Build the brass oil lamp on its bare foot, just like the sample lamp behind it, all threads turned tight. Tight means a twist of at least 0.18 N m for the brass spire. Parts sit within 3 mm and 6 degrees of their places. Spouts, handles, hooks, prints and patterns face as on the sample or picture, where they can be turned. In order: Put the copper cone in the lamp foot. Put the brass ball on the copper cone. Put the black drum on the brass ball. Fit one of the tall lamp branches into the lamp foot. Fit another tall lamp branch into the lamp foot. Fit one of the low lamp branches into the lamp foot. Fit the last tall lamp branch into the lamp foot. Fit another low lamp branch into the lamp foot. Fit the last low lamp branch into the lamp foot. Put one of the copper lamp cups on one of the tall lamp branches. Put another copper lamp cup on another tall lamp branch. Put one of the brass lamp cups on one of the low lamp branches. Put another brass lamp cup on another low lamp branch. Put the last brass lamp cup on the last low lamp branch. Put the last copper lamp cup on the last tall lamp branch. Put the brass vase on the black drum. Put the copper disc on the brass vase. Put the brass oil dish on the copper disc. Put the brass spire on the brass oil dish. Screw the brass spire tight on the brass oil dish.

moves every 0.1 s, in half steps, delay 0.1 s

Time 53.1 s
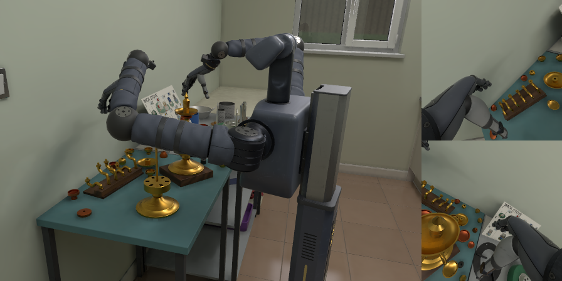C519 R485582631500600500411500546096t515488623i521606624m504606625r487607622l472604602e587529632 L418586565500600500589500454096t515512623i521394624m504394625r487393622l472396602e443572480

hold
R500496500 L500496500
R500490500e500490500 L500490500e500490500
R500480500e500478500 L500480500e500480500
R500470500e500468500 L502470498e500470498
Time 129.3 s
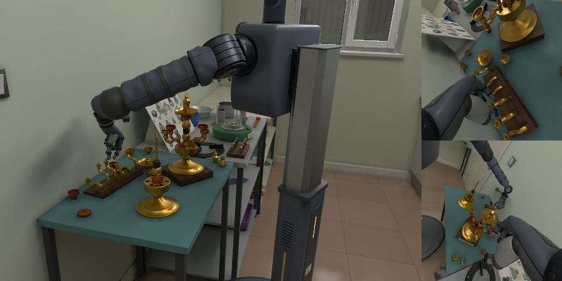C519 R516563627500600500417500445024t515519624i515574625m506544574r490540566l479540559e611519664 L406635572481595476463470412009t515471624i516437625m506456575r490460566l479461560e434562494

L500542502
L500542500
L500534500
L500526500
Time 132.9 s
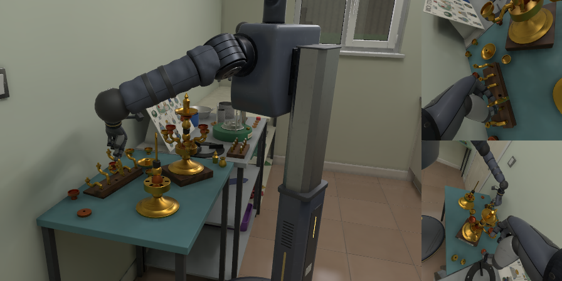C519 R516563627500600500417500445024t515519624i515574625m506544574r490540566l479540559e611519664 L415630562488595470498470405001t515465624i516443625m507455562r490458556l478458551e436558477

L535478454498462500500
L535480454498462502500
L537482452498462502500
L537482452500462500500
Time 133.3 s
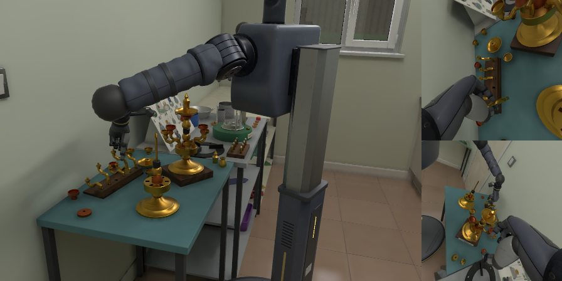C519 R516563627500600500417500445024t515519624i515574625m506544574r490540566l479540559e611519664 L423626552496594468525469408001t515465624i516443625m507455562r490458556l478458551e439554466

L535484452500462500500
L537486450498462502500
L537486450498462502500
L537486450498462500500
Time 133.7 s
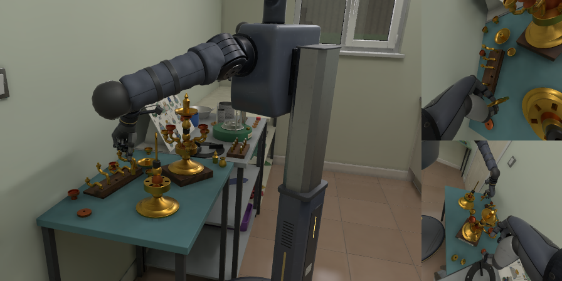C519 R516563627500600500417500445024t515519624i515574625m506544574r490540566l479540559e611519664 L432622540505594467553470421001t515465624i516443625m507455562r490458556l478458551e442550458

L537486450498462500500
L539488448498462500500
L539490446498462500500
L537492446498462500500
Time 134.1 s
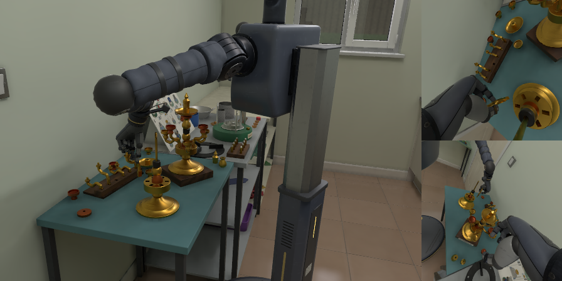C519 R516563627500600500417500445024t515519624i515574625m506544574r490540566l479540559e611519664 L441620529514594469573469439001t515465624i516443625m507455562r490458556l478458551e446544450

L537492448498464500500
L534496458498468500500
L528502474498476500500
L520510492498486500500
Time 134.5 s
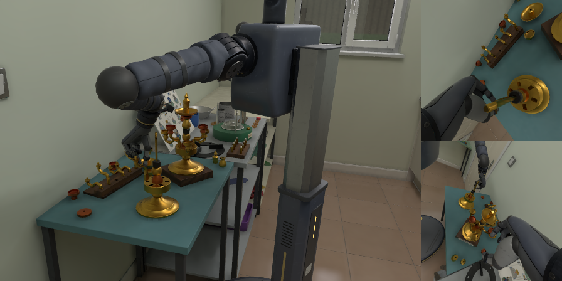C519 R516563627500600500417500445024t515519624i515574625m506544574r490540566l479540559e611519664 L448619521520594473585469457001t515465624i516443625m507455562r490458556l478458551e449540446

L514516506
L508514512
hold
hold
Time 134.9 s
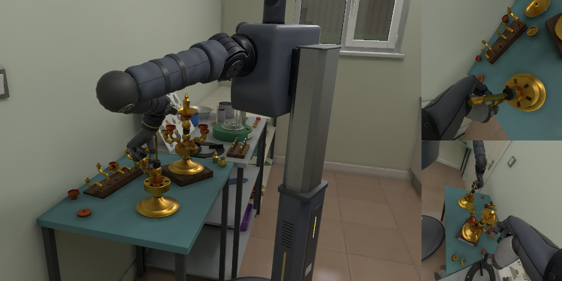C519 R516563627500600500417500445024t515519624i515574625m506544574r490540566l479540559e611519664 L450621521521594473586469460001t515465624i516443625m507455562r490458556l478458551e448544448

L502500500
hold
L502500498502498500500
L502502498502494504500
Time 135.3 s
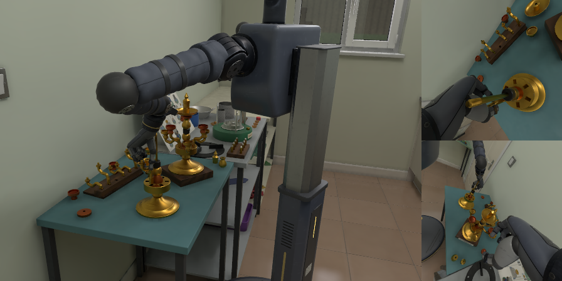C519 R516563627500600500417500445024t515519624i515574625m506544574r490540566l479540559e611519664 L450622521521594473586469460001t515465624i516443625m507455562r490458556l478458551e448544448

L504502498502494504500
L502502498
L500504498
L500506500
